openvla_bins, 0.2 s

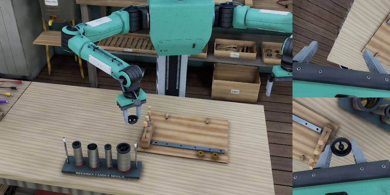R -59 85 1499, 1 81 59, -89 28 -37, 46. L 573 -23 1511, 1 81 59, -100 5 -6, 110. Camera 1923, -1 -81 -59

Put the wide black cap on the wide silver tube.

99 139 113 128 128 128 84 128 128 128 128 128 128 255
